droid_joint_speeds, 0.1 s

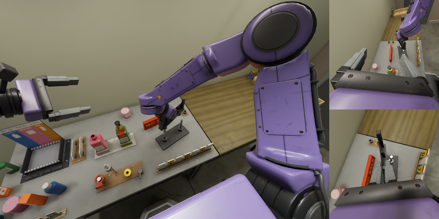R joints 139 14 35 116 74 84 117, 476 -213 1065, 27 -55 -79, -89 -45 1, 11. L joints 127 70 70 120 126 44 -72, 485 106 1280, 33 -84 -44, -90 -14 -41, 94. Torso joints 842. Base. Camera 122 -28 1554, 60 -24 -76, -37 -93 0

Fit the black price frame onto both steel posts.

[-0.13, -0.03, 0.02, -0.12, 0.16, 0.18, 0.19, 1.00, 0.00, 0.00, 0.00, 0.00, 0.00, 0.00, 0.00, 0.00, 0.000, 0.000, 0.000, 0.00]
